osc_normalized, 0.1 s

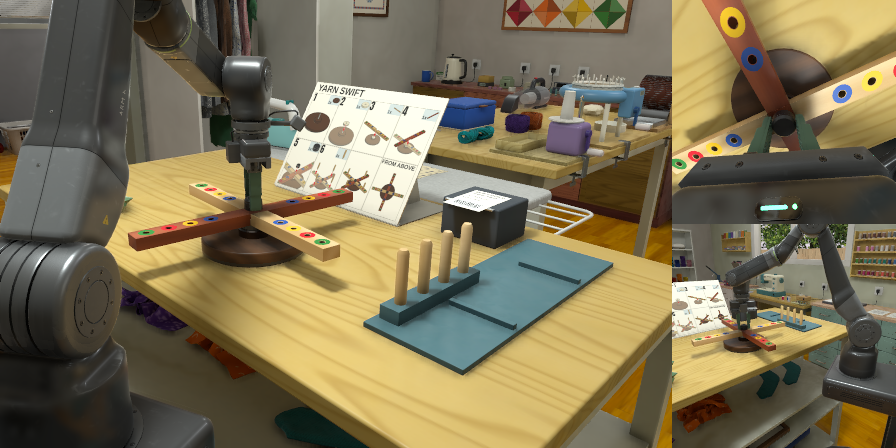R 576 65 1077, -1 -1 -100, -73 -68 1, 33. Base. Camera -309 -486 1399, 87 37 -33, 40 -92 2

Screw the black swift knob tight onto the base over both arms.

[0.000, 0.000, 0.000, -0.002, -0.007, -0.107, 0.46, 0.000, 0.000, 0.000]
